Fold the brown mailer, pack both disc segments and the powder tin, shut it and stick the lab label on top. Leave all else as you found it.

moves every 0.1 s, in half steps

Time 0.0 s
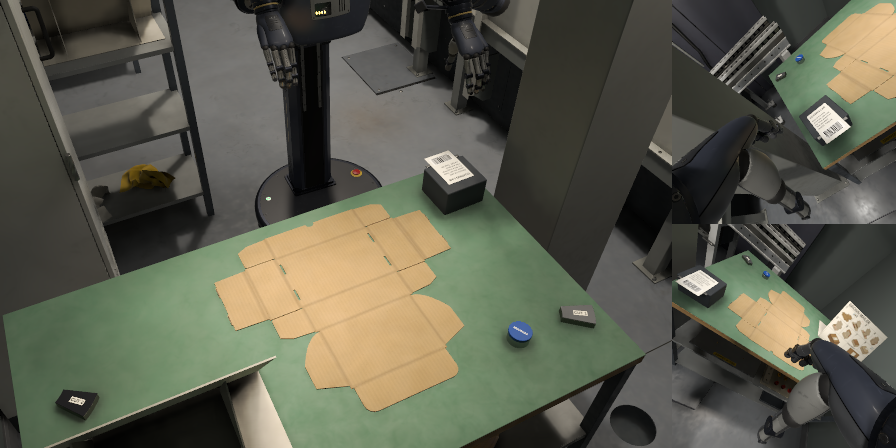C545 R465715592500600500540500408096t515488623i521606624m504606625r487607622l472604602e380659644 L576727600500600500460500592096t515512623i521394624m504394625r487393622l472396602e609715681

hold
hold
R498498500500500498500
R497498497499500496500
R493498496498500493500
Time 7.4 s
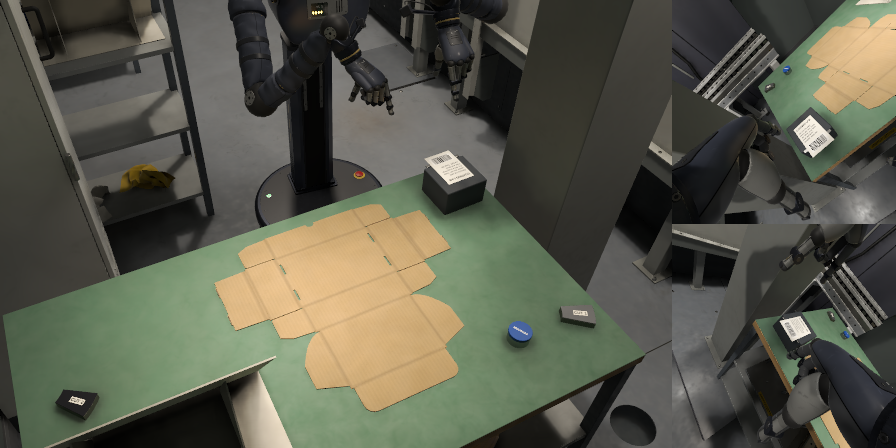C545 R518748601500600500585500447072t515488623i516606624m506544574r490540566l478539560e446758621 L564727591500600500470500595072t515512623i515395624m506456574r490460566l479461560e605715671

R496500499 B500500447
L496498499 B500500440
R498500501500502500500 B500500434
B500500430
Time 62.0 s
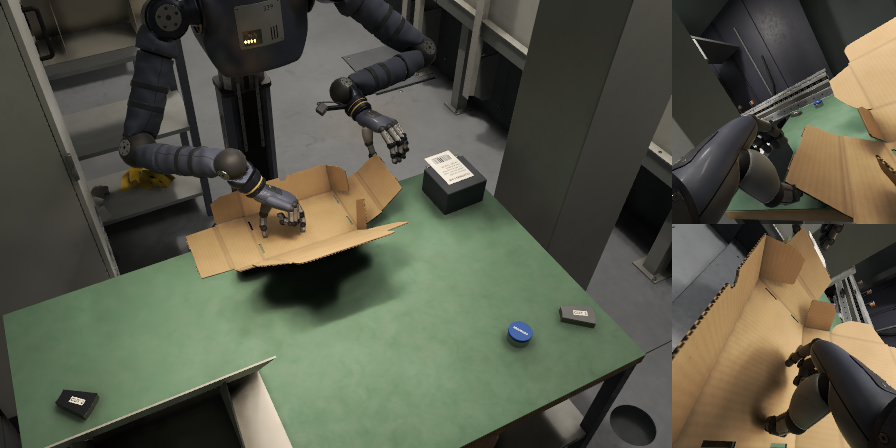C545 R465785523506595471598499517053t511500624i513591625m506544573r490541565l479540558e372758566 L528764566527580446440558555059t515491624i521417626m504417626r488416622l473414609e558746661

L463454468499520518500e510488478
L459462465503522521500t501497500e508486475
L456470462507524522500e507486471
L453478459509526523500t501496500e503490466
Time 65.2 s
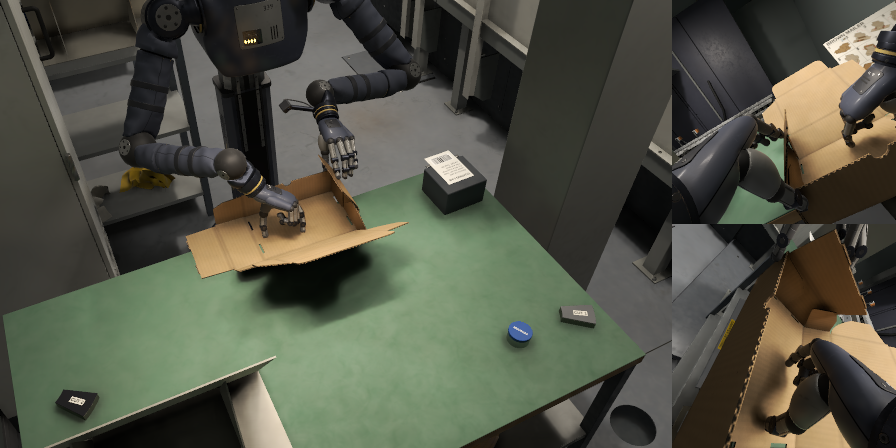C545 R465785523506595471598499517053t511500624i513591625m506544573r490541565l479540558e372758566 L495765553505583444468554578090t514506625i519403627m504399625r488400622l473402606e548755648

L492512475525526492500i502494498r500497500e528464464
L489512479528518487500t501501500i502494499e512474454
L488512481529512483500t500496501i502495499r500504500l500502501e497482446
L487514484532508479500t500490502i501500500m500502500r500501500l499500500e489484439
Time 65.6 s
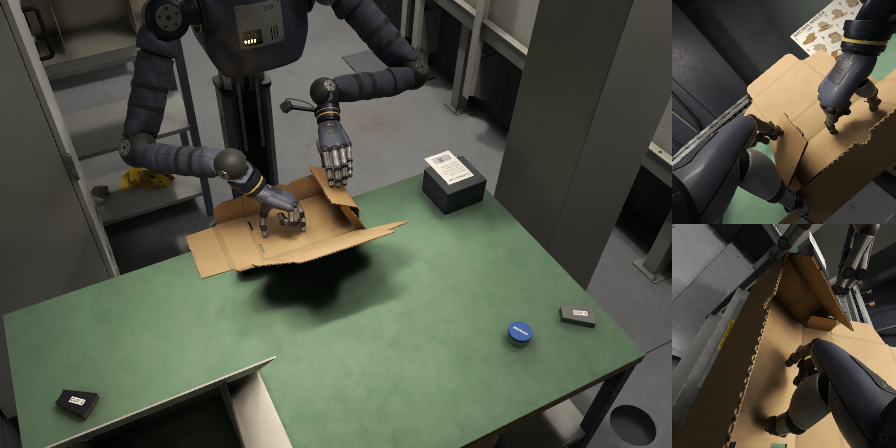C545 R465785523506595471598499517053t511500624i513591625m506544573r490541565l479540558e372758566 L493767550506591460484541590096t515510624i519398625m504397625r488398622l473400605e551749638

L490516489532504479500
L492514492527502484500t500495501i502502501m500501500r500498500l499497499
L495512497519502488500t500504499i502498500m500496500r500495500l500495497
L496510499514502493500t500507498i502498499m500495500r500495500l500495497
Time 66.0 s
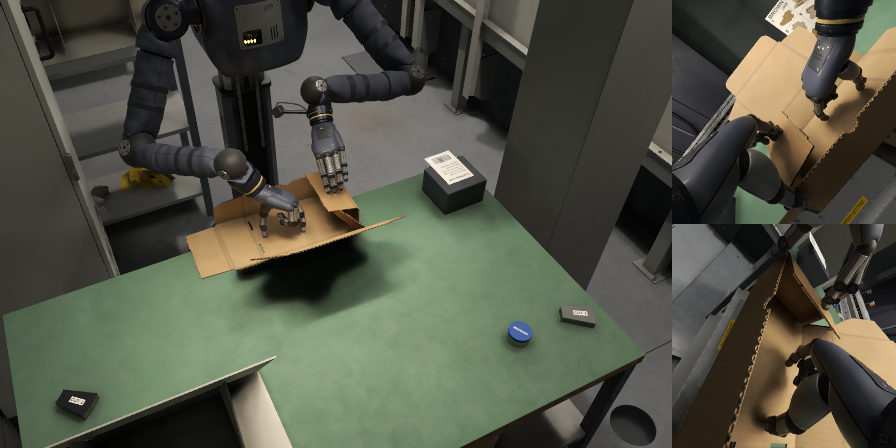C545 R465785523506595471598499517053t511500624i513591625m506544573r490541565l479540558e372758566 L491769551518595476489527596093t515505625i519396625m504398625r488397622l472399604e547747629

L498510500511500497500t500508498i502498500m500495500
L499510498509500498500t500504499i503499500m500497500
hold
Li504502501m500499500
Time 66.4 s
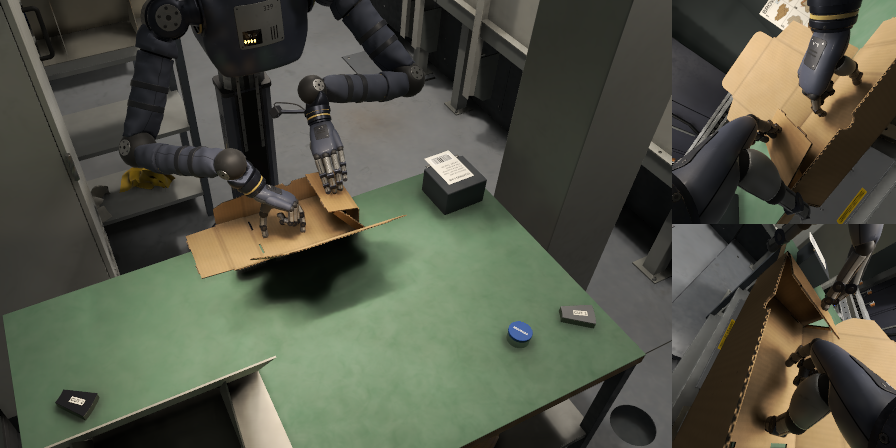C545 R465785523506595471598499517053t511500624i513591625m506544573r490541565l479540558e372758566 L491769552520596479489524597096t515512623i519392623m504393625r488393622l472396602e546747627

hold
R495526495503502503500 Li504503501
R493502496503504503500 Li504503502
R490474498501506502500 Li505504502
R485438500496506501500 Lm500501500
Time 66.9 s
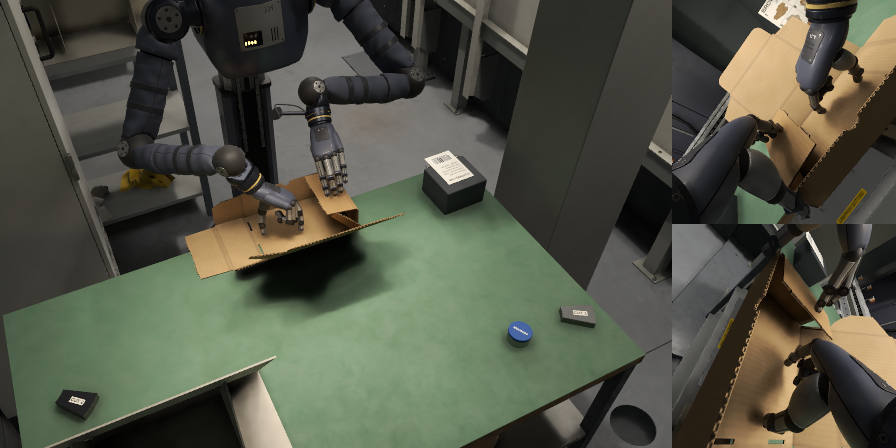C545 R464781522504596471599500514050t514502624i515591626m506544573r490541565l479540558e372757566 L491769551520596479489523597096t515512623i522393624m504392625r488393622l472396602e546747627

R478414507494506499500t501500500i500501500m500500501r500499501l500500501e489484487
R469410509497506497500 Li502503501
R465424501501508496500t500493500i500507500
R462452488510516492500t500491500i500509500r500500501
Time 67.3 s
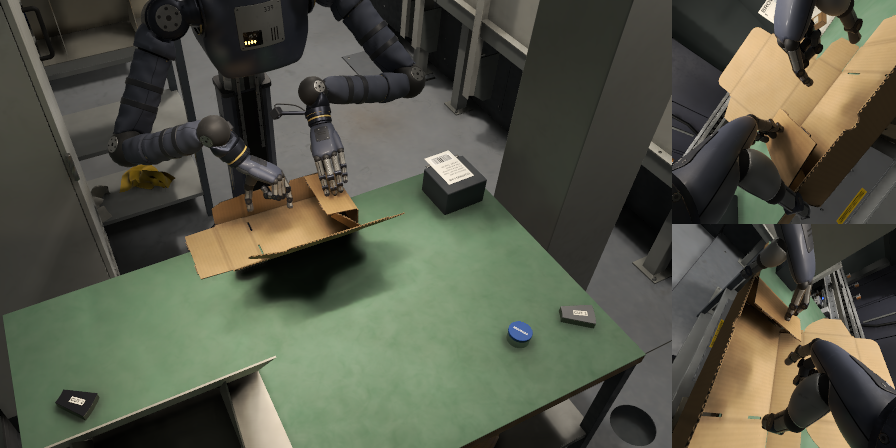C545 R457763523505595469600497508057t515498624i515596626m506544574r490540565l478540559e367753563 L491769551520596480489523597096t515512623i523393624m504393625r488393622l472396602e546747627

R462478480519522488500l501499501 Li501504502
R462492478522524487500 Li500504502
R465498476522524485500
R465502476520526485500
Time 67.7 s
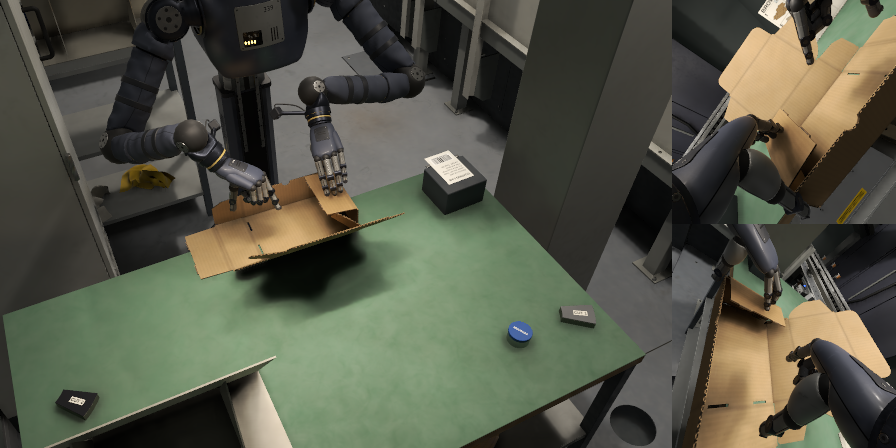C545 R449762519512598484598486488064t515493624i515601625m506544574r490540566l479539560e362753565 L491769551520596480489523597096t515512623i522393624m504393625r488393622l472396602e546747627

R465502476520526487500
R467502477520524487500
R467502477522524487500 Li500505502
R464502478522524487500e489508518
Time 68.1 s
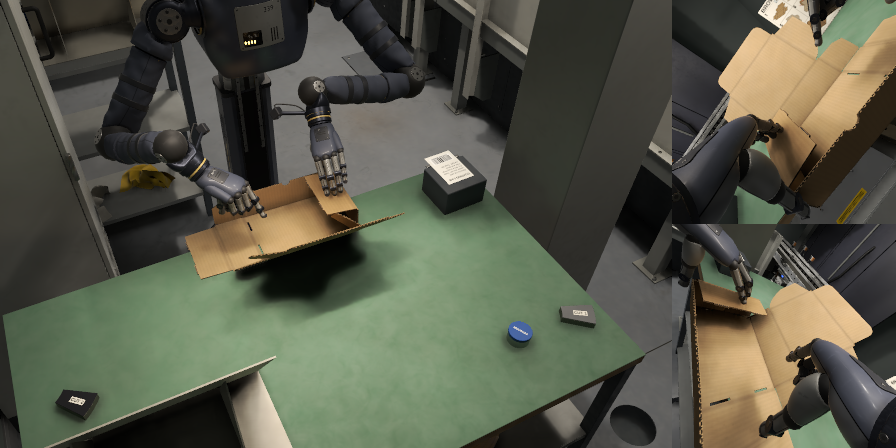C545 R442762514520598497592480467064t515493624i515601625m506544574r490540566l479539560e357754569 L491769551520596480490523597096t515512623i521393624m504393625r488393622l472396602e546747627

R464502478520524487500e491510520
R466502479520526487500
R465502476522526487500
R465502476522524487500
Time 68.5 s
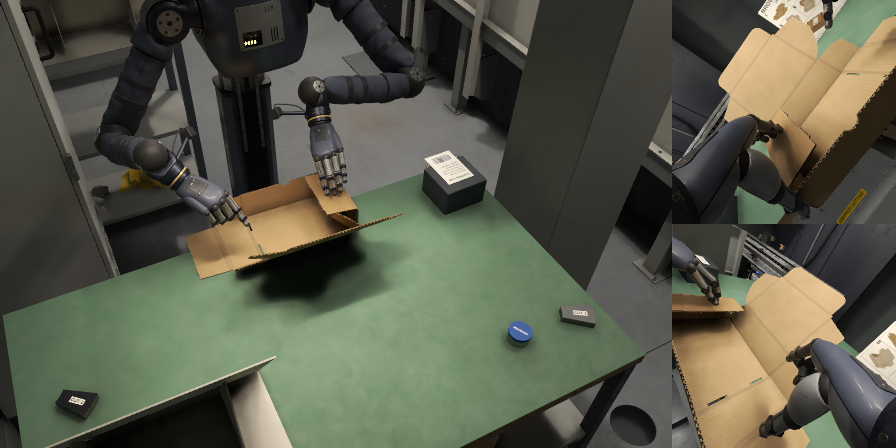C545 R435762510530595507583478449064t515493624i515601625m506544574r490540566l479539560e355755574 L491769551520596479490523597096t515512623i521394624m504393625r488393622l472396602e546747627

R466500479520524487500
R466502479520524487500
R467504477522524487500
R468510473522522485500
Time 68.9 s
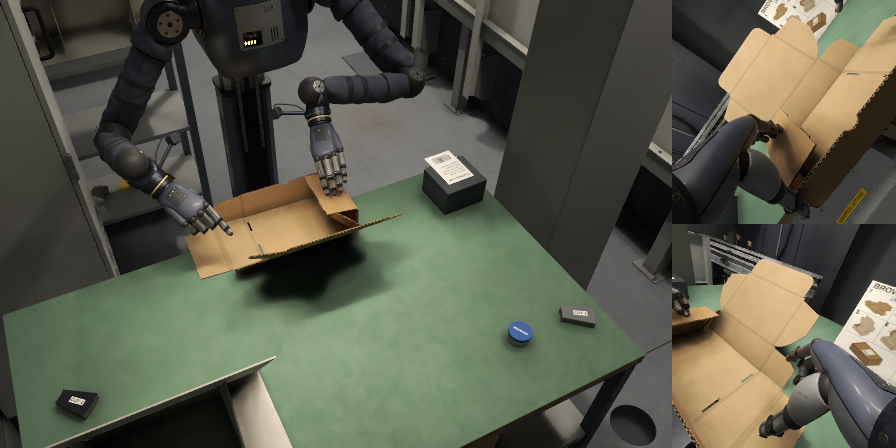C545 R427762505543589516567480429064t515493624i515601625m506544574r490540566l479539560e354756577 L491769551520596479490523597096t515512623i521394624m504393625r488393622l472396602e546747627

R475518467525514484500
R488532458525504484500
R501546449525494482500
R508556444523488481500
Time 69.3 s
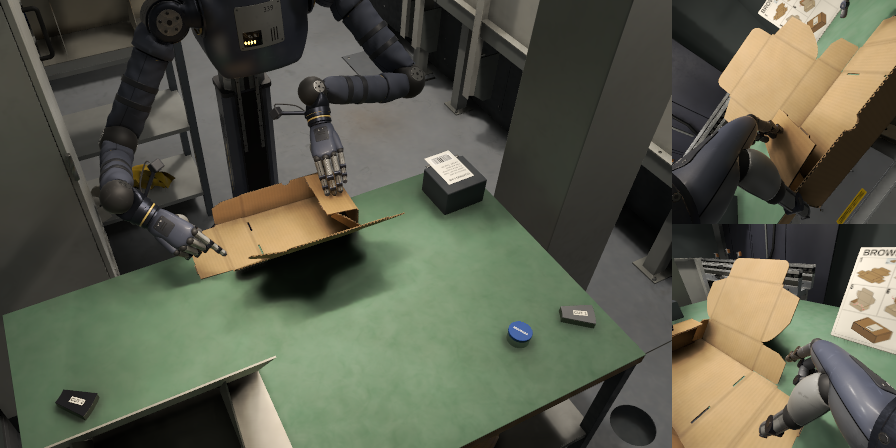C545 R425770496555577533565485425064t515493624i515601625m506544574r490540566l479539560e359756572 L491769551520596479490523597096t515512623i521394624m504393625r488393622l472396602e546747627

R511556447521486481500
R512550454521486483500
R511546457518488486500
R507532471511492490500
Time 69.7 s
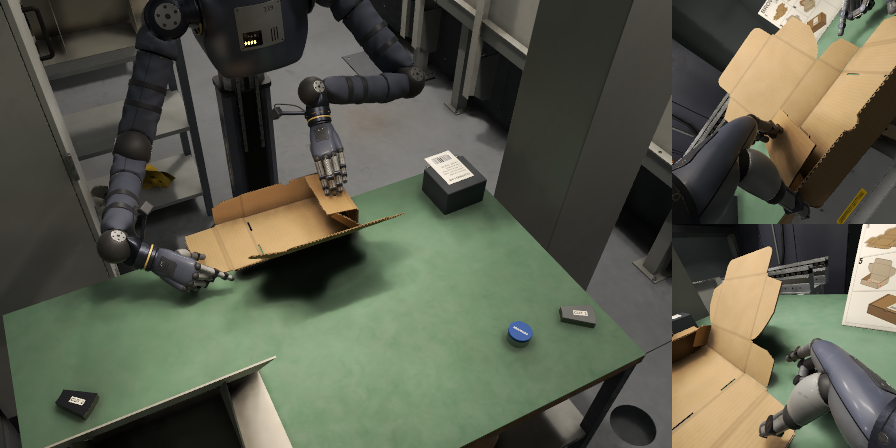C545 R428780487560563549570487430064t515493624i515601625m506544574r490540566l479539560e372751558 L491769551520596479490523597096t515512623i521394624m504393625r488393622l472396602e546747627

R502514490505498497500 Li501505502
hold
hold
R522500510493500502500
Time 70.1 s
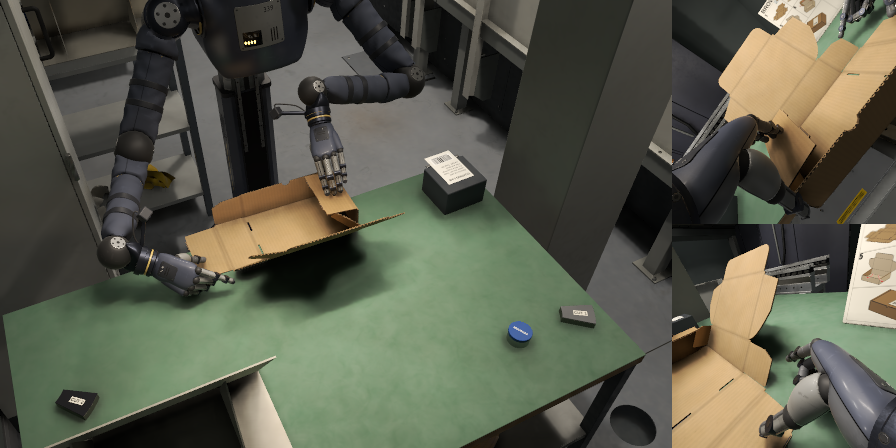C545 R429780486560563549571487430064t515493624i515601625m506544574r490540566l479539560e374749555 L491769551520596479490523597096t515512623i521395624m504393625r488393622l472396602e546747627

R545500520487500503500 Li502504501
R553500526484500504500
R549500525485500502500
R546504522485500500500 Li501502501
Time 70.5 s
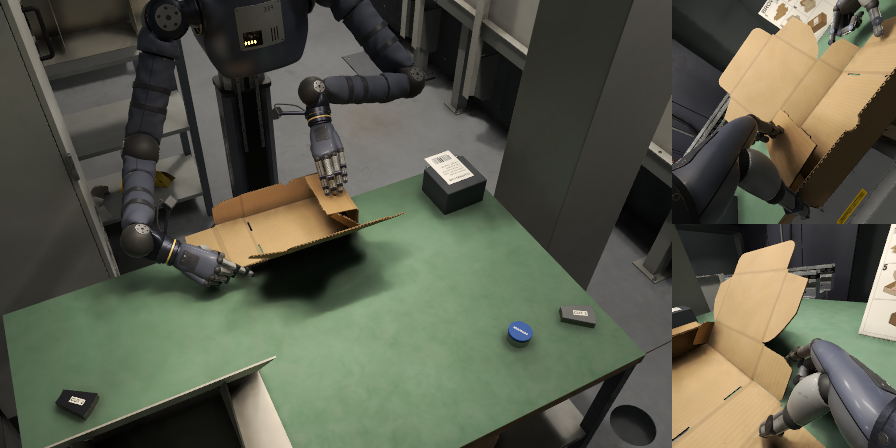C545 R439781491558569543571482432064t515493624i515601625m506544574r490540566l479539560e375755562 L491769551520596479490523597096t515512623i522396625m504393625r488393622l472396602e546747627

R539508518484500498500
R521512514485500492500
R510518511488496489500t500501500i500499500 Li502500500
R503516511487490484500t500507502i500494502r500500499l500500499
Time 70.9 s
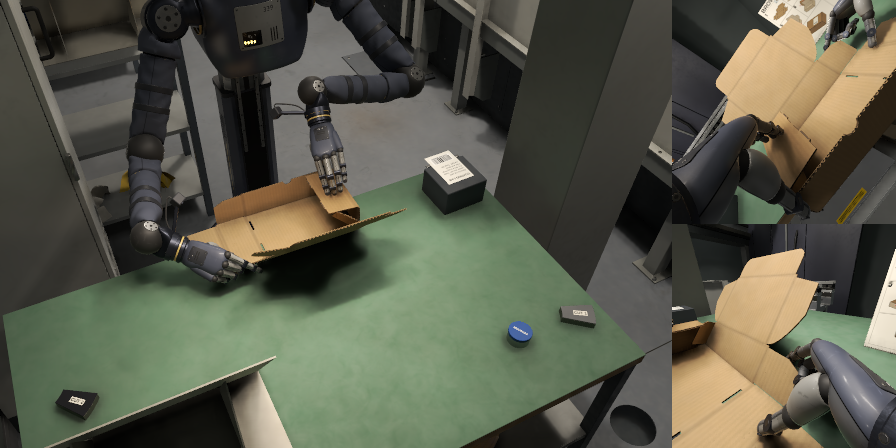C545 R443781493562570535570469436064t518493624i515600625m506544574r490540566l479539560e376759566 L491769551520596479489523597096t515512623i520397625m504393625r488393622l472396602e546747627

R505512514488482481500t498517502i501485503m500500498r500500497l500500498 L500506500i502499500
R506514516491476479500t497530501i501473502m500500497l501500497 Li502498500
R508512517488474481500t498545497i503457498m500500497r500500497
R507508514486474482500t498548493i503457493m500500497r500500497l501501497 Li502498499
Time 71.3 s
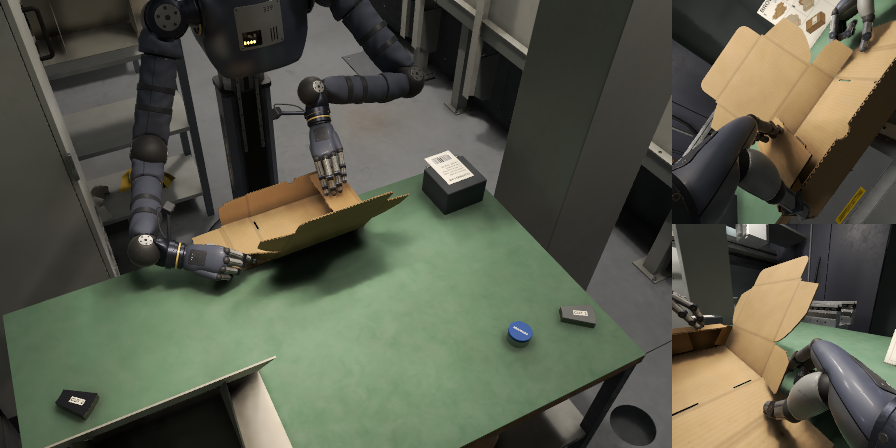C545 R443782496564565540575457450028t519515627i516573628m506544571r490540563l479539557e380757563 L491770551520596480490522597096t515512623i521396625m504393625r488393622l472396602e546747627

R507500514483474485500t500536490i504470490m500500497r500500497 Lt501500500
R503496513482474489500t497466499i498539498m500500502r500501503l500500503 Li502498499
R497496514481474493500i497545501m500500505l500500503 Li502497499
R497496514483474496500t498464502i497538501
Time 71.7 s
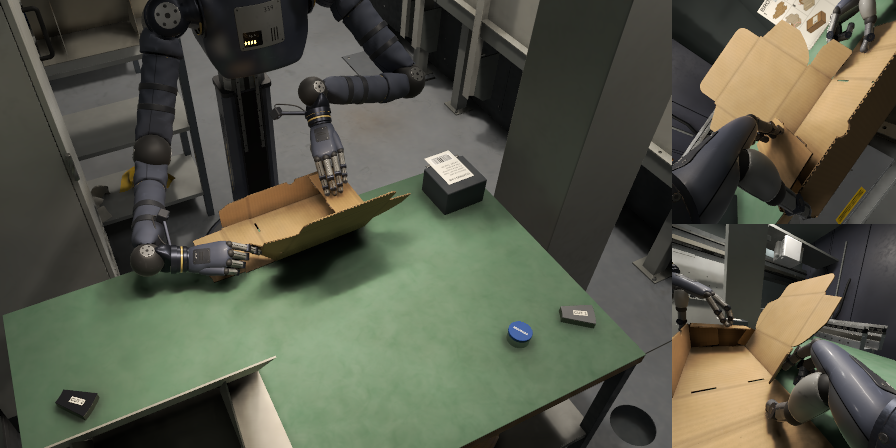C545 R444781499561566544579444475037t518515625i515589625m506544573r490541565l479539559e384753557 L491770551520596480489522597096t516512623i522395625m504393625r488393622l472396602e546747627

R499502512486474498500t497483499i498516497r500500502l500500501 Lt499500500
R498508508492482500500t496485499i499508499
R497508503t496483499 Li501498499
Rt495481498i501502500
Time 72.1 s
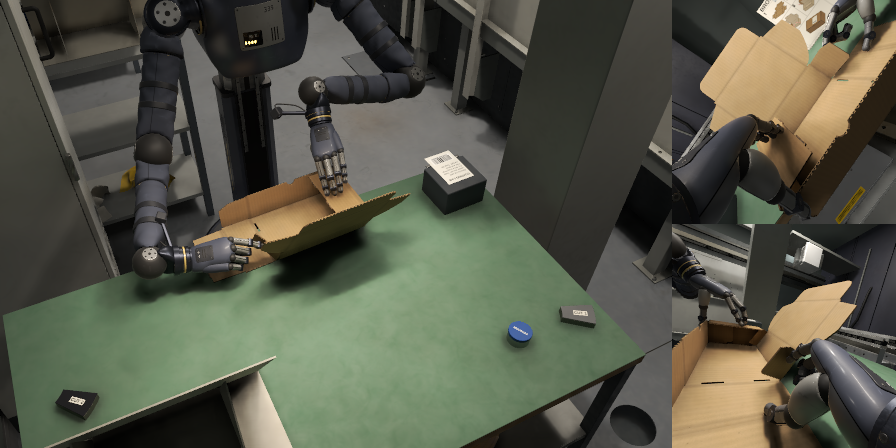C545 R444780500557568546580442486043t518513625i514597624m506544574r490540566l479539559e386749553 L491770551519596480490522597096t515513623i522395624m504393625r488393622l472396602e546747627

Rt494479498i501499500
Rt494477498i501498501
Rt496476497i502497501
R496512501501502502500t495472496i502500501 Li500497499
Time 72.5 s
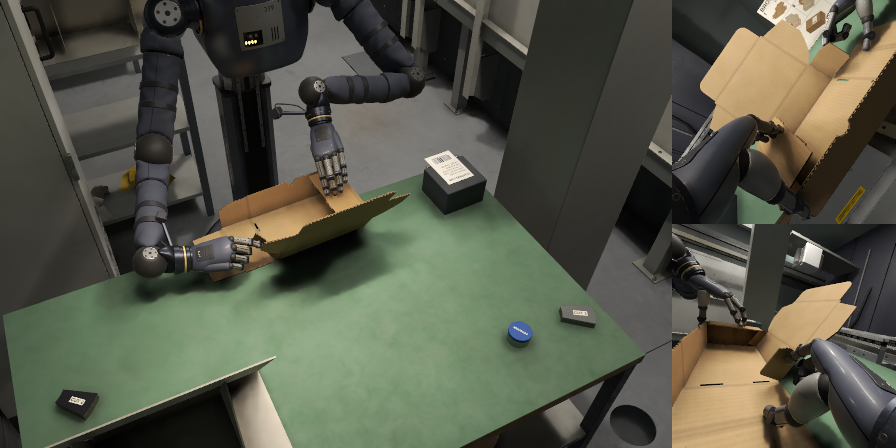C545 R444780500557568546580442486045t518510625i514595625m506544574r490540566l479539559e386749553 L491770551519596480490522597096t515513623i522395624m504393625r488393622l472396602e546747627

R499514498509510506500t494470494
R504516493518516511500t495468493i501503500
R506518491522520512500t494467492i501504500
R506520491522522512500t494469491
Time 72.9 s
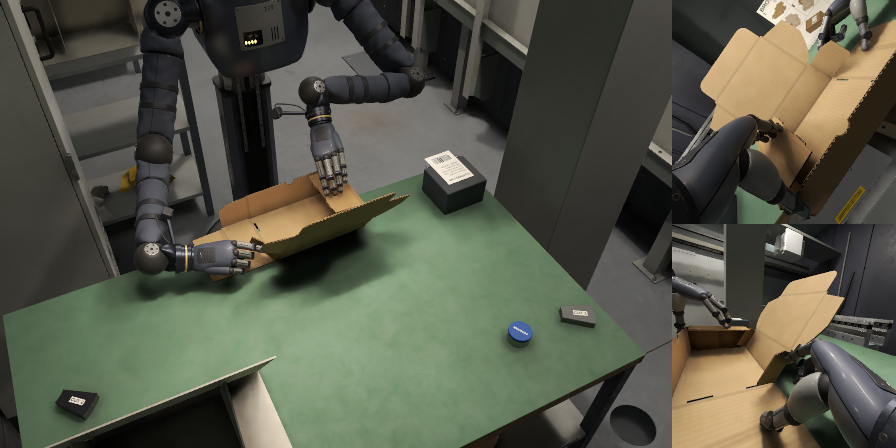C545 R446779498559566547581448472053t518502625i515596625m506544574r490540566l479539559e385751555 L491770551519596480490522597096t515513623i522392623m504393625r488393622l472396602e546747627

R504520491524520512500t492469490i500506500 Li500501500
R504520491524518510500t492471489i500507499
R507516487525518508500t492478491i500504499 Lm500501500
R508514485525518508500t491496498i499497501 Li499502501
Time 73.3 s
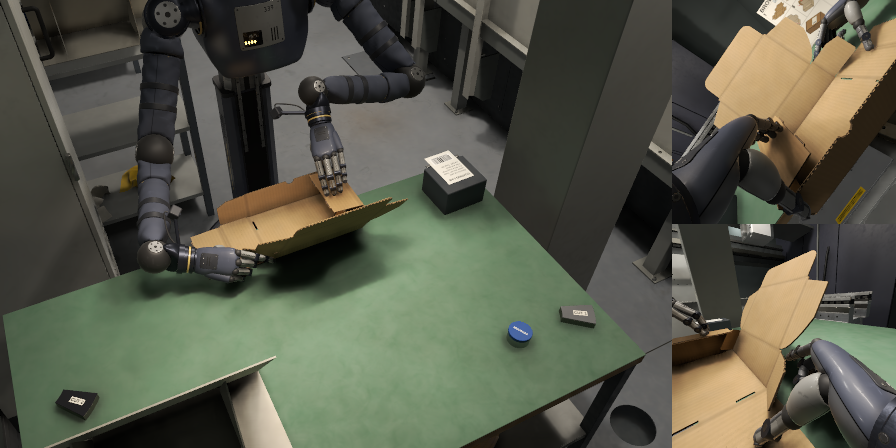C545 R449781495561561551579463450076t519483621i516603625m506544574r490540566l479539559e385753557 L491770551519596480490522597096t515513623i522392623m504393625r488393622l472396602e546747627

R508510485517514504500t495516504i499486503m500500499r500500499 Li499503501m500502500
R509506490512510501500t497535506i500472503m500500497r500500497l500500498
R512502493507508498500t499550504i502460500 Li499503501
R515502498t502548499i503463496m500500497r500500497l501500497 Li500502501
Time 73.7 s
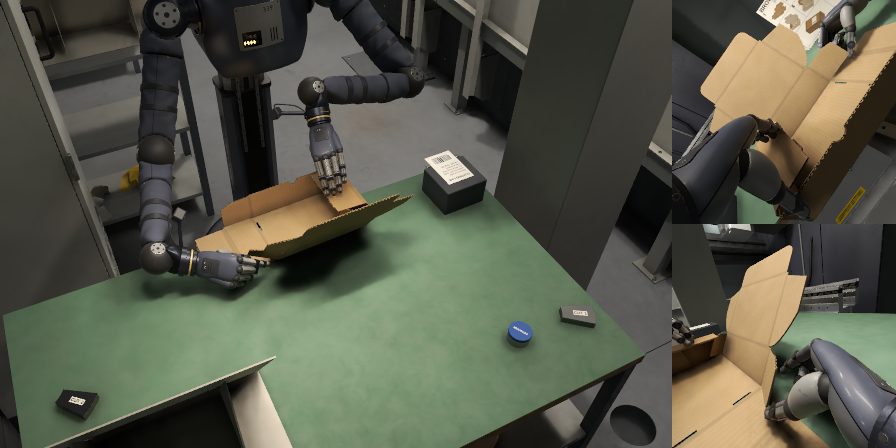C545 R451781493563558551575469442021t515520627i516568627m506544571r490540564l479539557e386753557 L491770551520596480490522597096t515513623i520394624m504394625r488393622l472396602e546747627

R513502499499502496500t502533494i502474494m500500497r500500497 L502502500i501502501m501500501
R507500498497502495500t502523490i502482491m500500497r500500497l501501498 Lt500499500
R502504499496500493500t499465500i498538501m500500504r500500502l500500502
R500510500494500492500m500499504r500499503l500499503
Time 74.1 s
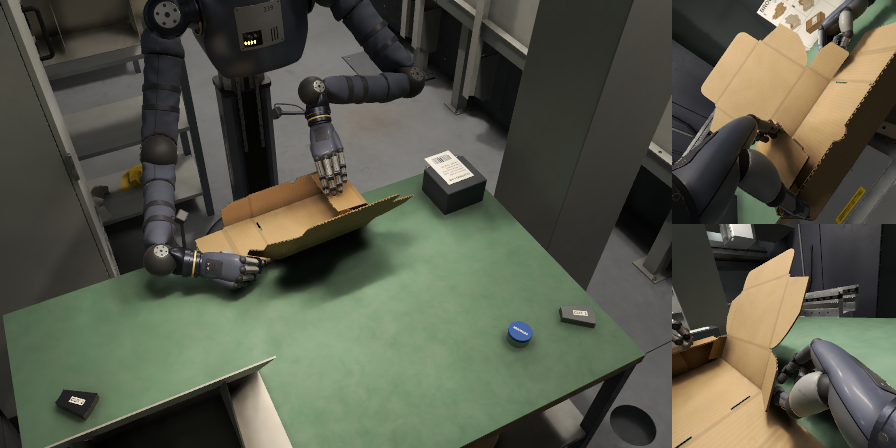C545 R453782493566556550574464443016t516526624i516569626m506544571r491540563l479539557e388753557 L491770551520596480490522597096t515512623i521394624m504394626r488393622l472396602e546747627

R498514501494498492500m500499504 Li501502501
R498512501495498495500m500500502r500500502l500500502
R498512501497500497500t496489500
Rt495487499
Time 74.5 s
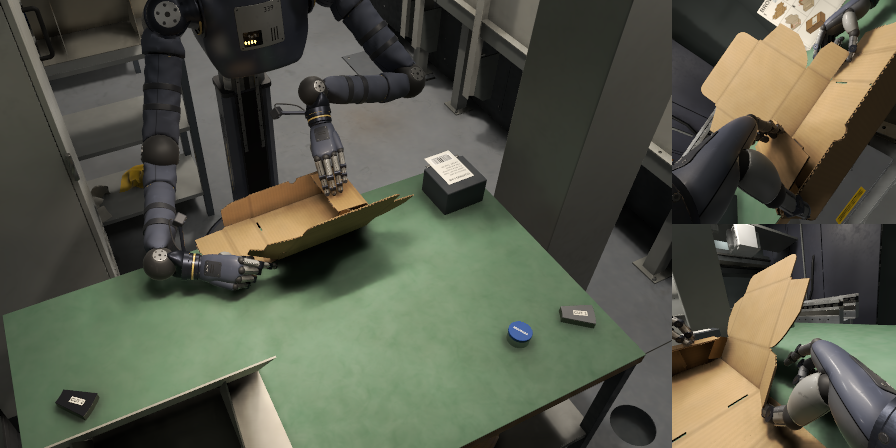C545 R452782493568555548572458445042t520511625i515592625m506543574r491540565l479539559e389753556 L491770551520596480490522597096t515512623i521394624m505394626r488393622l472396602e546747627

Rt493486499 Lm499500499
Rt491484498
Rt491482498
Rt490481497
Rt490480497 L499502498
Rt490479497
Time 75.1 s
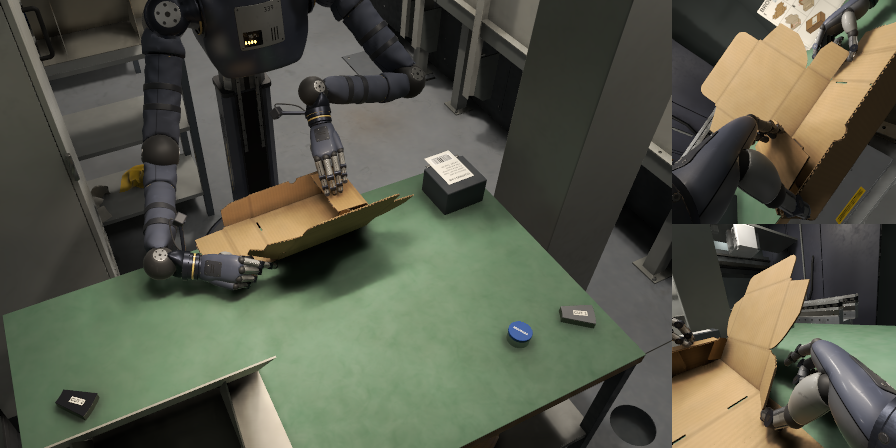C545 R453782493568555548572459444046t520507624i515592625m506543574r491540566l479539559e389753556 L491770551519596480490522597096t515512623i521394624m504394625r488393622l472396602e546747627

Rt487480496
Rt487480495
R497516505t487479495
Rt486480495
Rt486481495
Li500501500
Rt486482495
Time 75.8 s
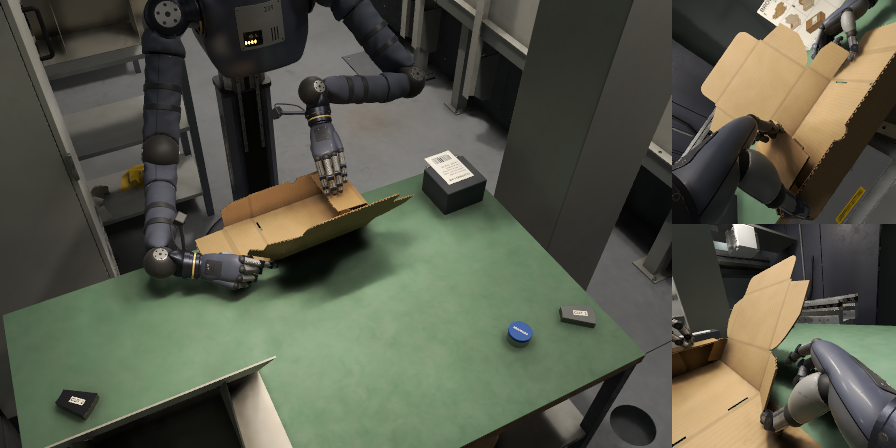C545 R453782493569555548572459444049t519504624i515592625m506543574r491540566l479539559e389753556 L491770551519596480490522597096t515512623i521394624m504394625r488393622l472396602e546747627

Rt486483495
Rt487486495
Rt488487496
hold
Li500499500
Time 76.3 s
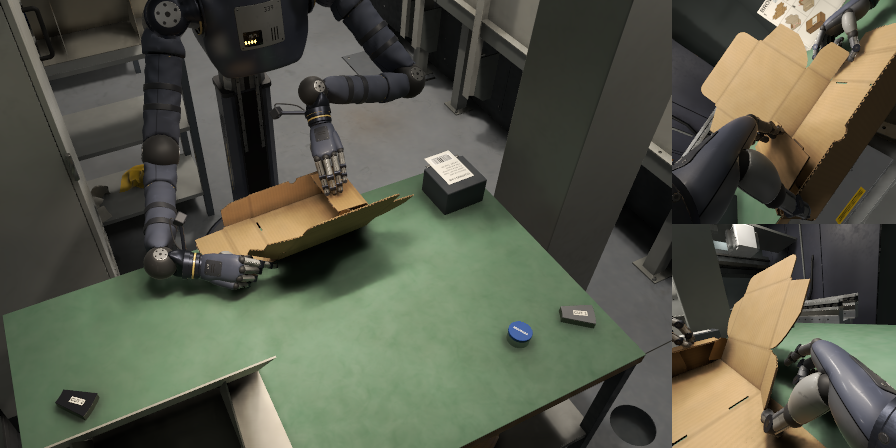C545 R453782493568555548572459444048t519505622i515592625m506543574r491540566l479539559e389753557 L491770551519596480490522597096t515512623i521396625m504394625r488393622l472396602e546747627

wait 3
Rt488486497
Rt489486497
L502502499
Rt488487497 L506502501500496500500
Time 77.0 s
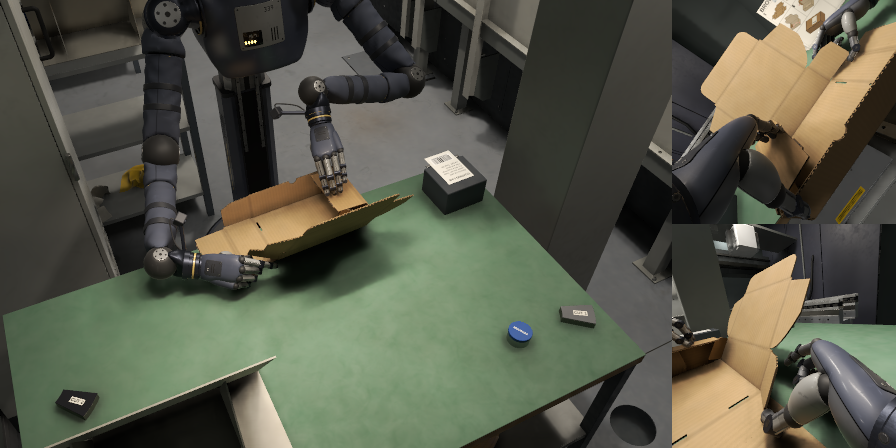C545 R453782493568555548572459444048t519505622i515592625m506543574r491540566l479539559e389753557 L491770551519596480490522597096t515512623i521394624m504394625r488393622l472396602e546747627

R496510501501498504500t489486498 L509502504500494500500
R496502501505496512500 L511504505502494500500
R496496499504492516500t490486498i500503500 L513504505502492500500
R494496499498486516500t491488497 L515504506502492499500m500500501
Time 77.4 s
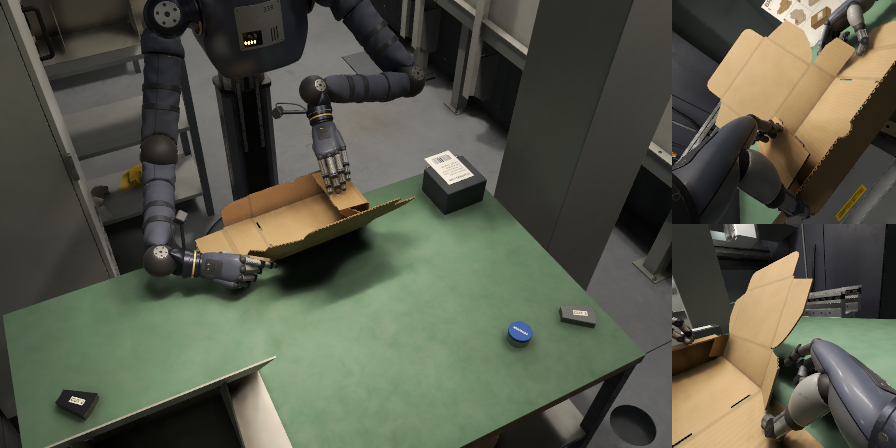C545 R452781493563558551576465445055t515498622i515592625m506543574r491540566l479539559e388752555 L493770553520596480485523596096t515512623i522392623m504394625r488393622l472396602e547747628

R492498500497484514500 L513504505502494499500i499503501
R492500506500490508500t495490498i500504500 L509506504i499504501
R496502509503498503500t498495499i500502500 L506506501
R497504512508504502500t499491499i500506500
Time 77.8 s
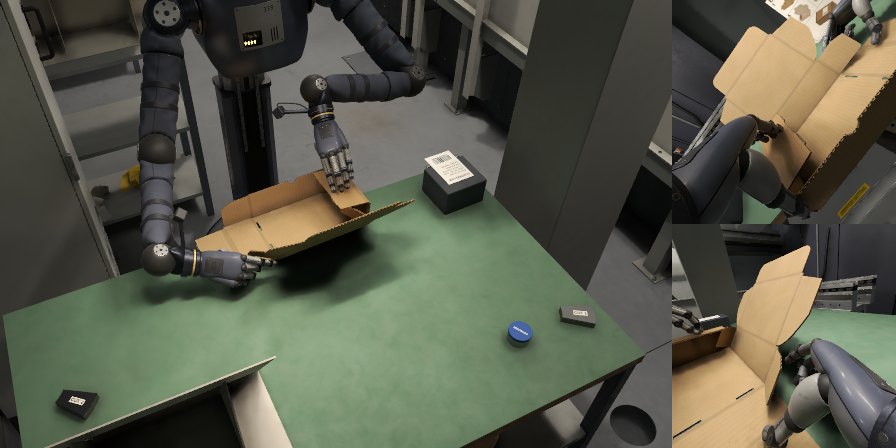C545 R451781494556562556582471451066t511490620i515597625m506543574r491540566l479539559e388749553 L494769553521596480484523596096t515512623i522393624m504393626r488393622l472396602e547747629

R501504513511506499500t500498500i499502500 Li498504501
R511506515516508494500t502498502i500503500
R521508516519506490500t502502502i500501500
R527508515517498492500t502506503i500502500
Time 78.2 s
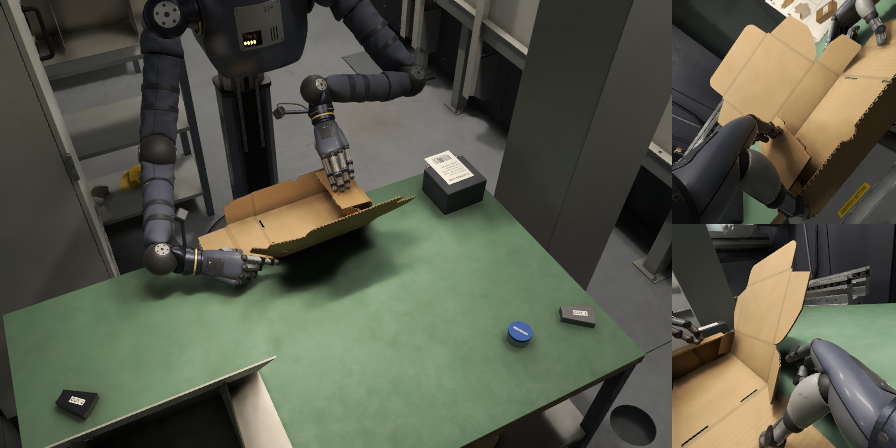C545 R452781497559555558579474445073t512484621i515601625m506543574r491540566l479539559e388752556 L495769553521596481483523596096t515513623i520397625m504393626r488393622l472396602e547747629

R526508513512492493500 Li501499500
R517510506504494493500t502509503 Li502497499
R509514504498498493500t502511503 Li503496499
R503516503497500495500t500512503 Li503497499
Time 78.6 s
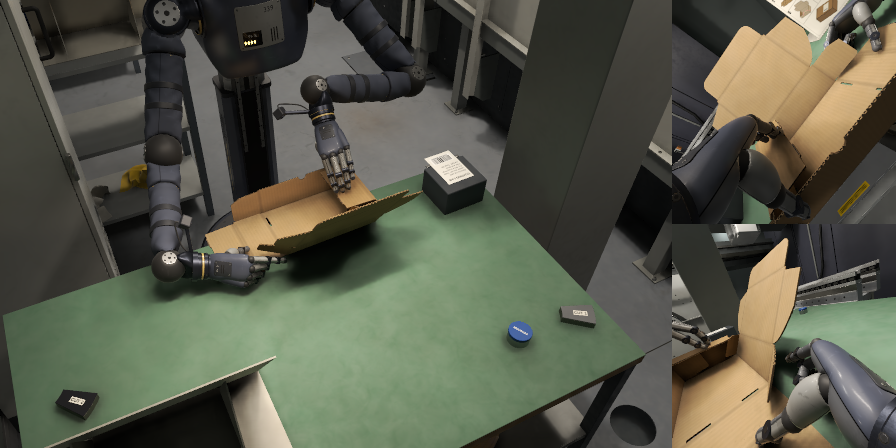C545 R455782499559549564580473447071t518486622i515600625m506543574r491540566l479539559e392750553 L495770554521596482483522596096t515512623i519397625m504393626r488393622l472396602e547747629

R503516505497502495500t497513503 L498502500i503496499
R503512503t493511502
R506510501t490510502 Li500498499m501501500
Rt488509501
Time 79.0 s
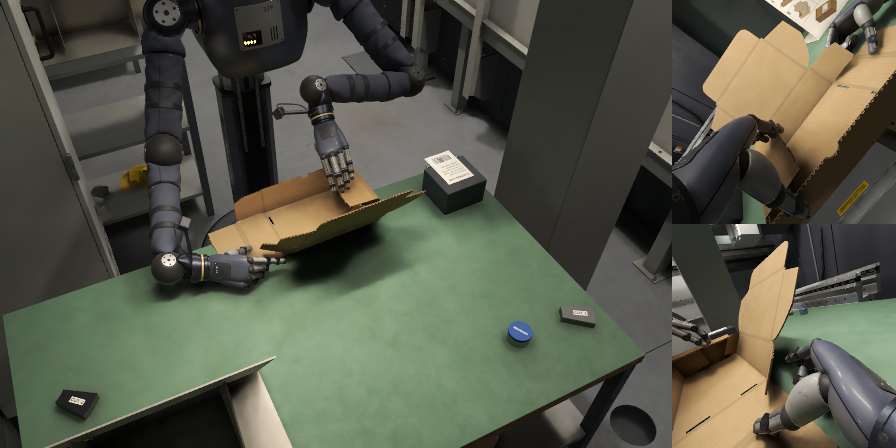C545 R455783499560548564580472447064t523493624i515600625m506543574r491540566l479539559e392750553 L495770554521596482483522596096t515512623i522394624m503393625r488393622l472396602e547747629

Rt487509501 Li499500500
Rt485509501 L502502499m501502500
L510500502
Rt484509501 L517500506
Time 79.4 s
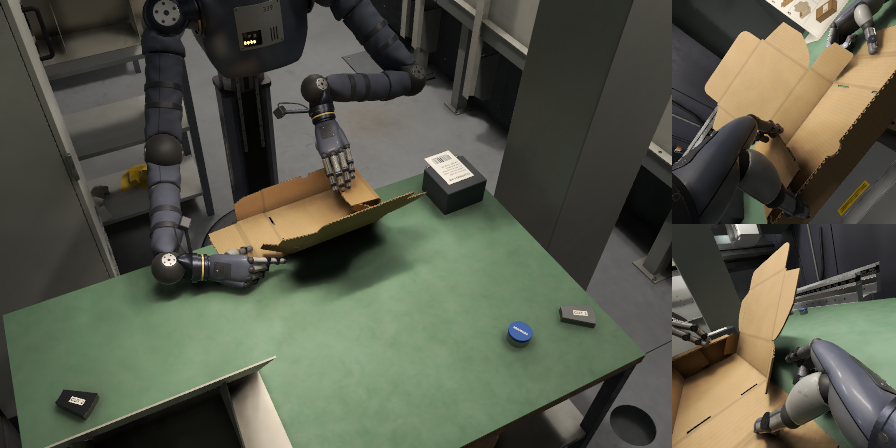C545 R455783499560548564580472447063t522494625i515600625m506543574r491540566l479539559e392750553 L496769554521596481483522596096t515512623i521394624m504392625r488393622l472396602e548747630

Rt483509500 L522502510m501503500
L526504511
Rt482508500 L528504511m500504501e523488522
Rt482508499 L528506511502500500500e523486522
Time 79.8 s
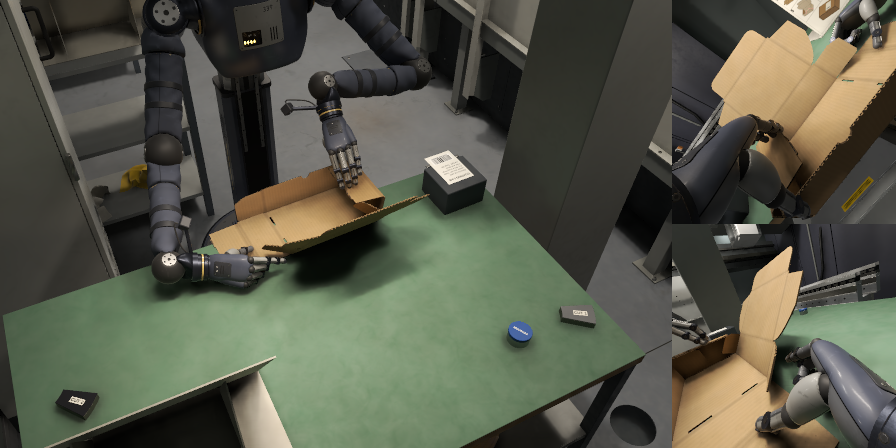C545 R455783499560548564580472446061t521496625i515600625m506543574r491540566l479539559e392750553 L500769557521596481484523596096t515512623i522393624m505393625r488393622l472396602e552745634

R504504499500502502500t481506499 L521508507
R504496499501504511500t481505498 Lm500504501
R502488499503506513500t482503498 Li499502500m499504501
R500484500505506514500 Li499503501
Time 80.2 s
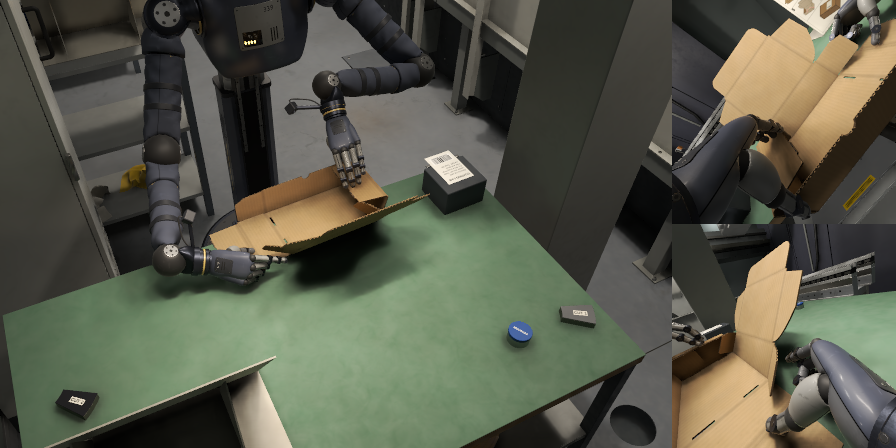C545 R455781499558551564580481443057t506500624i515600625m506543574r491540566l479539559e390752555 L502769558521596480484523596096t515512623i522393624m504393625r488393622l472396602e554745636

R505488503504504509500t493497498i500502499 Li498503501m499504502
R516494508501502502500t502498501i500501500
R522500512t510493501i500503499
R522502512502500499500t512495502i500501500 Lm500504501
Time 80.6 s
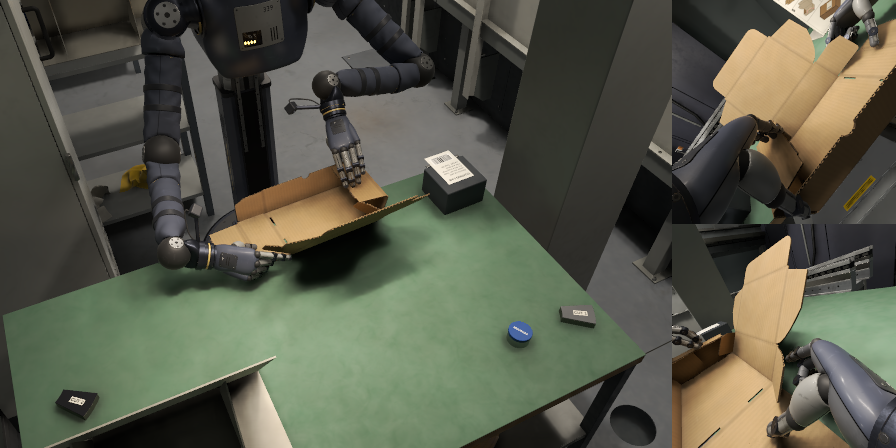C545 R458780501557552564580484442063t508495624i515601625m506543574r491540566l479539559e389754558 L502769558521596480484523596096t515512623i521394624m504394626r488393622l472396602e554744636

R522502510503502497500t509494500i500502499
R522502510t504499500i501500500
R516504508498498493500t502500500i500501500
R507510506493494488500
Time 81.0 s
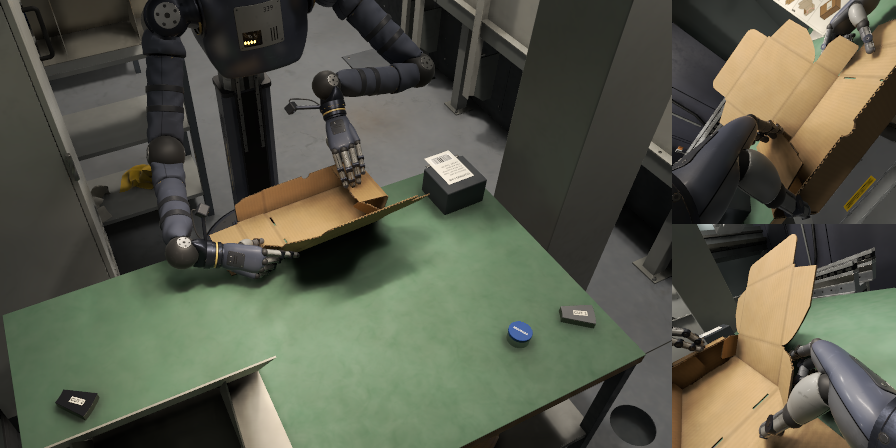C545 R462781503559549564579480443066t515492624i515602625m506543574r491540566l479539559e391756559 L502769558521596480484523596096t515512623i521394624m504394626r488393622l472396602e554744636

R501514502491494487500
R500514502494498490500 Lm500503500
R500514500496500493500
R500518502495498495500t497499500
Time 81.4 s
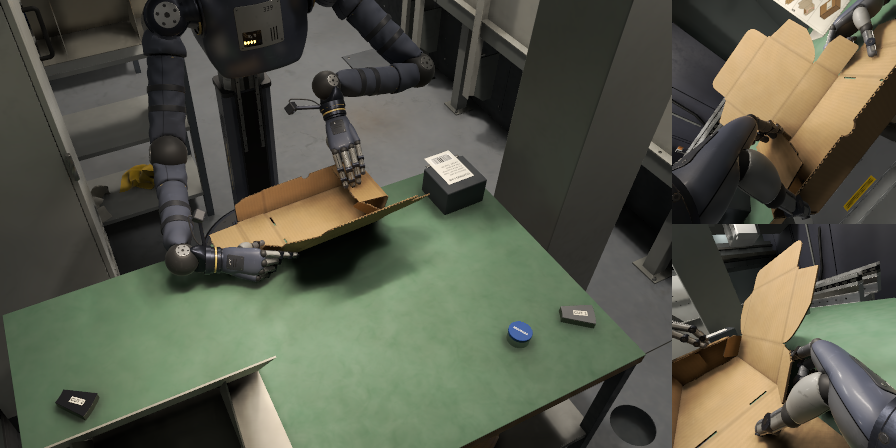C545 R462783503561548563579472445066t521493625i515602625m506543574r491540566l479539559e393755559 L502769558521596480484523596096t515512623i521394624m504394625r488393622l472396602e554744636

R503516503 Li500502501
R505514505t490498499
Rt488498499
Rt486498498 Lm500503501
Rt484498498
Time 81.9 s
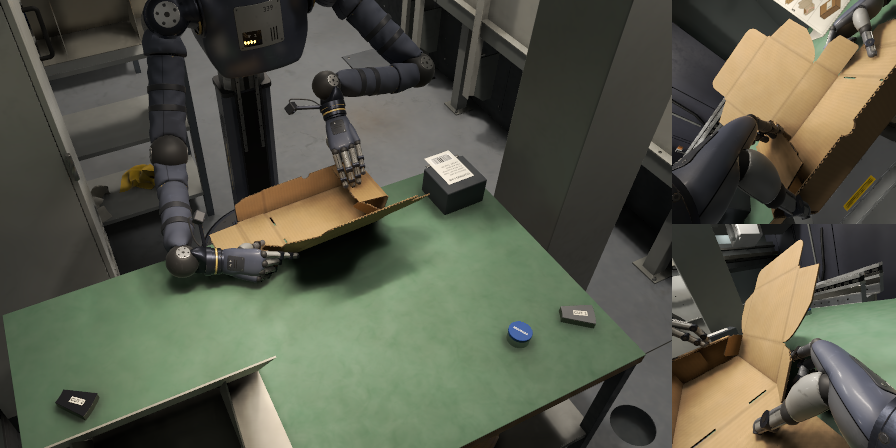C545 R462783503561548563579471446065t523493625i515602625m506543574r491540566l479539559e394754558 L502769558521596480484523596096t515512623i521394624m504394625r488393622l472396602e554744636

Rt483498498 L504504499506500501500
Rt481498498 L507500496515504506500
Rt480498498 L508494492526510513500
Rt480498497 L511492490531514516500
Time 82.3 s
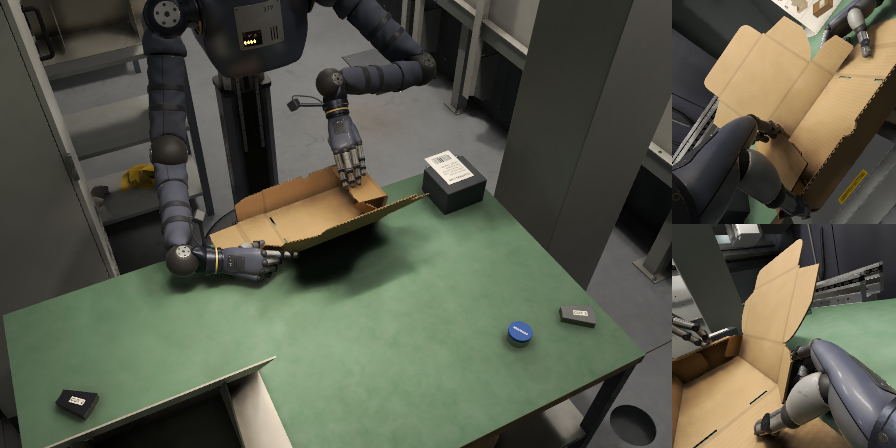C545 R462783504560548563579472446066t521492624i515602625m506543574r491540566l479539559e394755558 L502768557516598488487514598096t515512623i521395624m504394625r488393622l472396602e555742635

R500516502t479498497 L512490493531516516500i499502501m500503501
Rt478498496 L516494494525522515500
Rt477498496 L519496497520528511500t500499501m500504501r500501500l500501501
Rt476498496 L521500497515530508500
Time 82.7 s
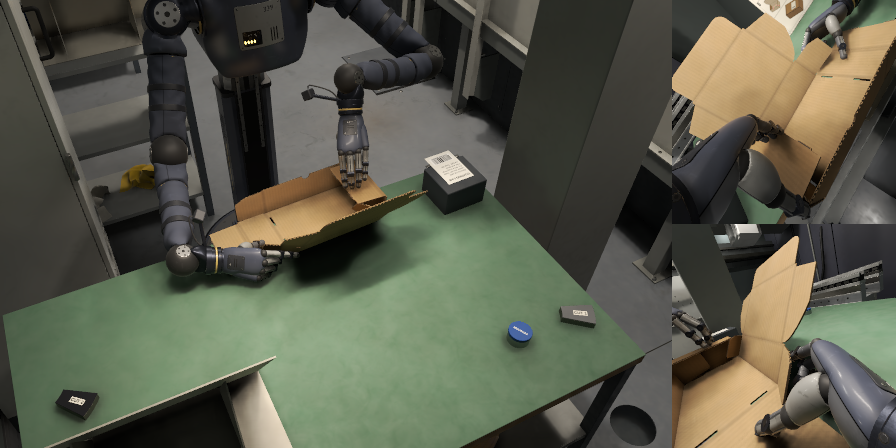C545 R462783504561548564579472446066t520492624i515602625m506543574r491540566l479539559e394755558 L505765557506600504504496600096t515512623i520397625m504394625r488394622l472396602e559736634

Rt476499495 L519502497509532506500t500498501m500506501r500502500
Rt475499495 L519506497503534505500i501499500
Rt475500496 L520508495501536504500t500498500i501500500m500507500r500502500l500501501
Rt476502496 L518508494499536506500t500498500m500506500
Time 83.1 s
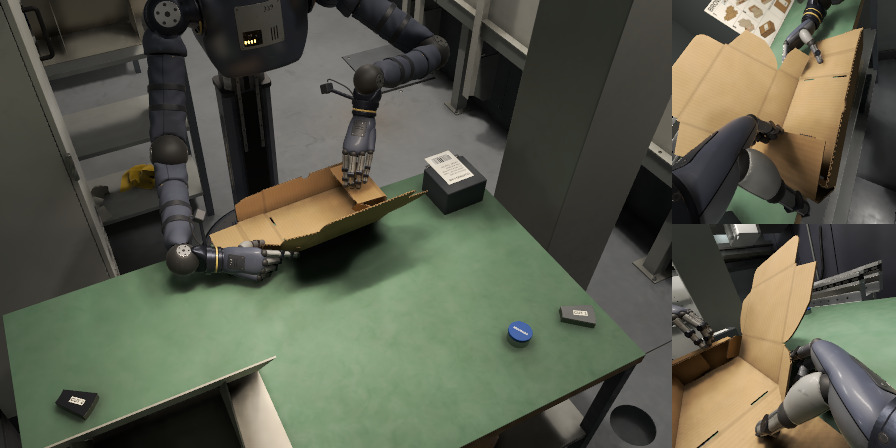C545 R462783504561548564579472445066t520492624i515602625m506543574r491540566l479539559e393755558 L508765557504600504526495596096t515510624i521396625m504396626r488396622l472397603e563732639

Rt479502497 L517510492494534507500t500498500i500502500r500503500l500502501
Rt480503497 L517510492492532506500i500501500m500502501
Rt482503498 L517512492490532506500t500498500m501501500r500503500
Rt482504499 L517514492485530509500t500494501i500496499m501502500l500501501
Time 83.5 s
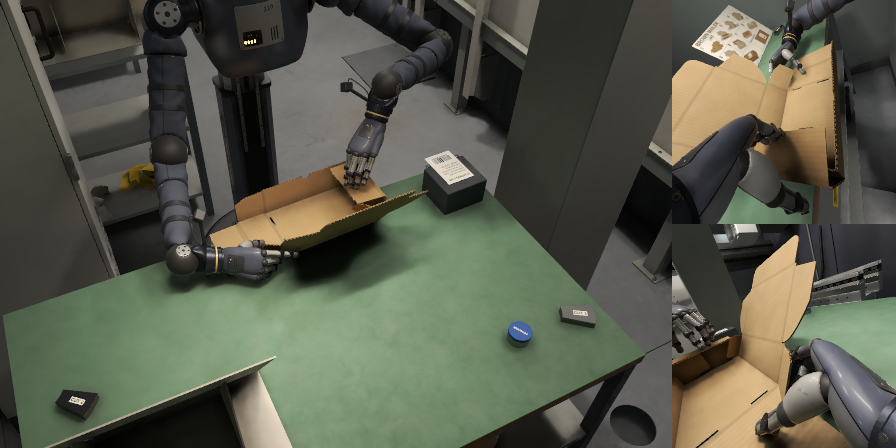C545 R462783504561548564579473445065t521493624i515602625m506543574r491540566l479539559e393755558 L511766556499600497553503585091t515507624i521403627m504400625r488399622l472399604e565731644

Rt483505499 L514516493481526512500t500487502i500499500m500503500r500503500l500502501
Rt484504499 L512516493479524511500t500476502i500506501m500507500
R504514501t485504499 L510516492477522511500t501472500i499512502m500509500r500505500l500504502
Rt487503500 L508516492476520512500t502464495i499520502m500513500
